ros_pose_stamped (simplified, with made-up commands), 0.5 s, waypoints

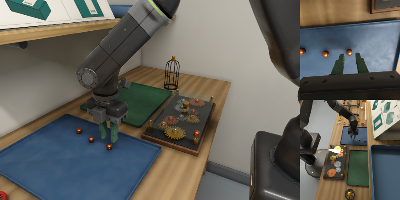R 576 99 54, 0 0 -100, -100 0 0, 28. Camera 263 483 428, 38 -81 -45, -90 -44 4
pose: {position: {x: 0.5756, y: 0.0990, z: 0.0542}, orientation: {x: 0.706, y: -0.708, z: 0.000, w: 0.001}}
gripper: {position: 0.0277}

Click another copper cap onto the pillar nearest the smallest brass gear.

pose: {position: {x: 0.5769, y: 0.0999, z: 0.0270}, orientation: {x: 0.706, y: -0.708, z: 0.000, w: 0.002}}
